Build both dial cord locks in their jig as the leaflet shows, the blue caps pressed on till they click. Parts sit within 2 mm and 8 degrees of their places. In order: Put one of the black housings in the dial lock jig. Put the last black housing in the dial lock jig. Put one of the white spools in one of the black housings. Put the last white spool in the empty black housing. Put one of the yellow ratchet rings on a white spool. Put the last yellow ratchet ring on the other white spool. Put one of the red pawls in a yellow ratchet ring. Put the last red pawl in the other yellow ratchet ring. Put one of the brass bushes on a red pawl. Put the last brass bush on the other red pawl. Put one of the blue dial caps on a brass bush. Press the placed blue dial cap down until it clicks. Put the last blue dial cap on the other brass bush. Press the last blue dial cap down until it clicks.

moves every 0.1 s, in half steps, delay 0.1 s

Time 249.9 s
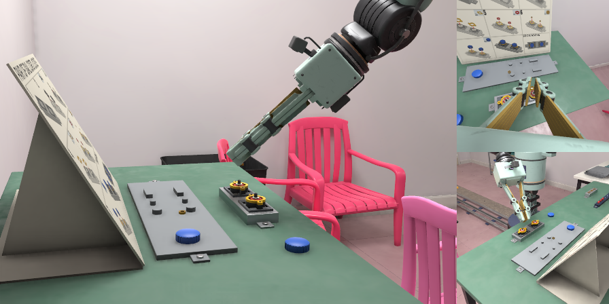C512 R508547485430570509514501599011e618390433

R498532509
R499518502
R500506500500502500500
R500506500500502500500
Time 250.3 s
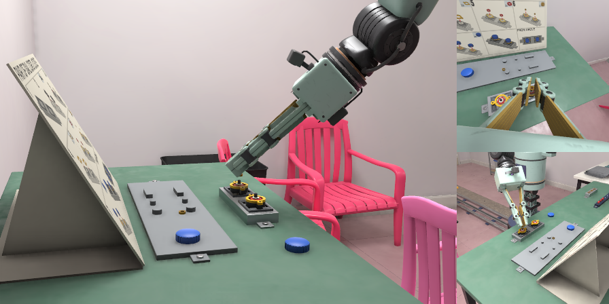C512 R508552486430570512516500599011e616394434

hold
hold
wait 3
R500502498
R500504498502500501500
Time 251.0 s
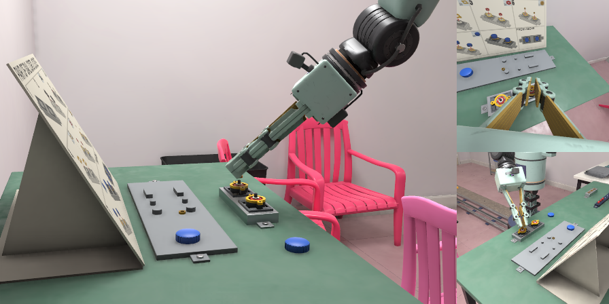C512 R508552486430570512517500599011e616394434

R500510498
R500514500
R500514500
R500510500
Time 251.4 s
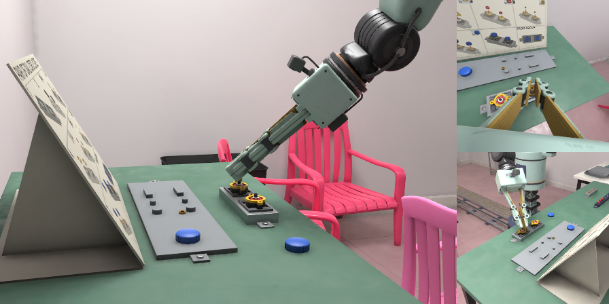C512 R508554486429570513517499599011e615396434

hold
hold
hold
R500500500500500500507
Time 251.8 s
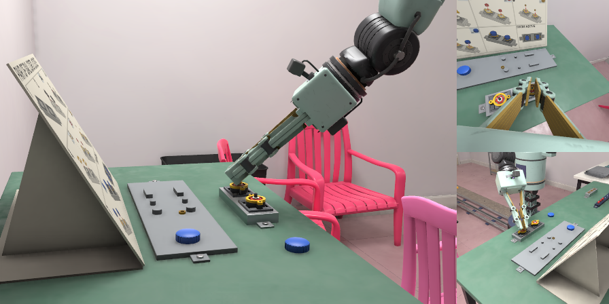C512 R508555486429570513517499599011e615396434

hold
hold
hold
hold
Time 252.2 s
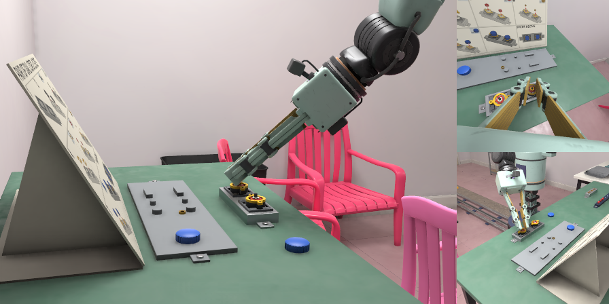C512 R508555486429570513517499599018e615396434

hold
R502490500
R500478498
R494458493500494500500
R485450487500488502500
R474464475499478502500
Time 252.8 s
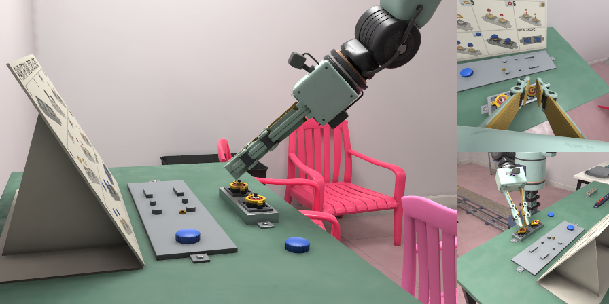C512 R507549485429569511514498599018e617391433

R465490465497470505506
R458508461497464505500
R457508457497462507500
R456508455497462507500
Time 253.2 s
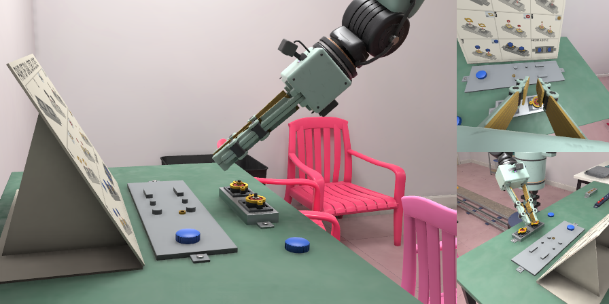C512 R500547478427568496493499600024e615396435

R456510455497462507500
R457510457497462507500
R457510459496462507500
R462514460496466507500
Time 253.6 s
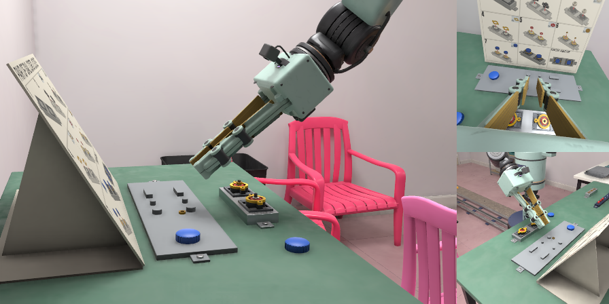C512 R491548469429566476467500595024e611407438

R465524465497470507500
R476534475497480507500
R487540487497488505500
R496530493
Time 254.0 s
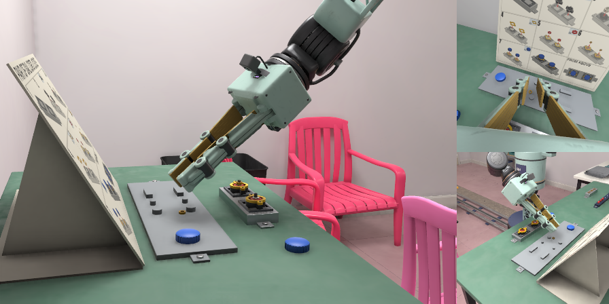C512 R485554462433564461450500587024e606419441

R500516498
R502508500
R500506500
hold
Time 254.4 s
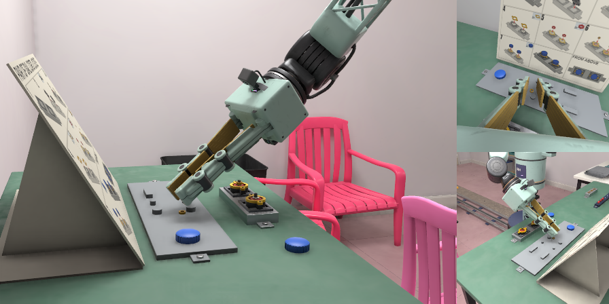C512 R484557462433562460449500586024e605422441

R500500500
hold
hold
hold
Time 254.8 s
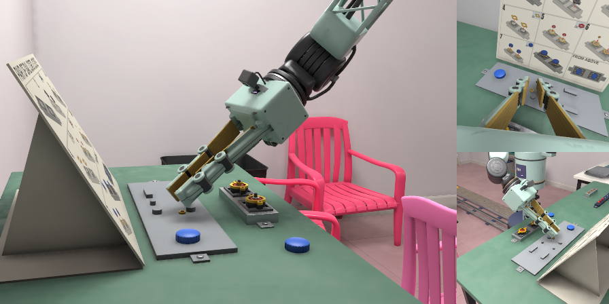C512 R484558462433562460449500586024e605422441

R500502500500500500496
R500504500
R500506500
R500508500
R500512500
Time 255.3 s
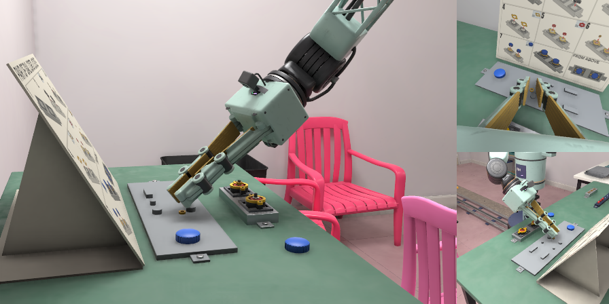C512 R484558462433562460449500586020e605422442

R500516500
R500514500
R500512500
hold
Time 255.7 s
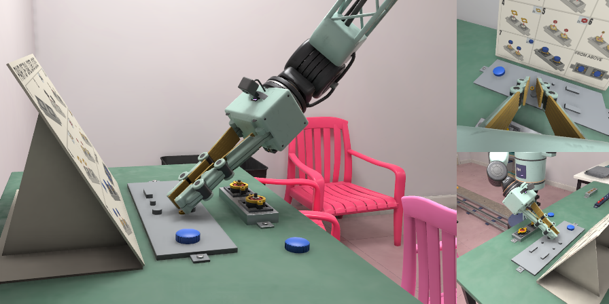C512 R484561462433562460449500586020e605425442

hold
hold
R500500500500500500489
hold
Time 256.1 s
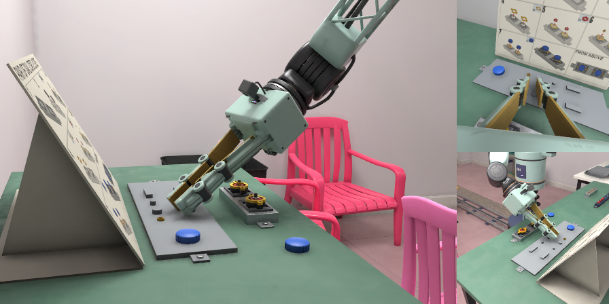C512 R485562462433562460449500586020e605425442

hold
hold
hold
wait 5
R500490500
